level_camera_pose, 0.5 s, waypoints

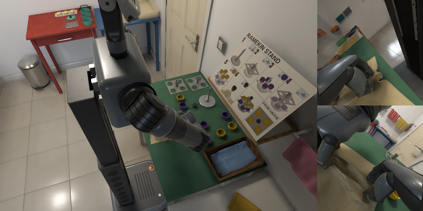R 105 1131 791, 1 100 1, -31 -1 95, 30, tips 17 23 124, 25 68 125, 6 70 125, -14 67 121. L -43 1133 743, 0 100 -1, -30 1 96, 19, tips 17 -31 122, 25 -65 123, 6 -67 123, -14 -66 121. Base. Camera 1148, -1 77 64, 100 1 0
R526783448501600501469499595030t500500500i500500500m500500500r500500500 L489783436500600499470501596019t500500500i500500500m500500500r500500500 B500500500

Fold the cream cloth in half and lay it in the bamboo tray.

R526784447501600501469500595000t503530491i499483494m500490496r500495500 L489784436500600499470501596000t501486497i500510499m500507499r500506500
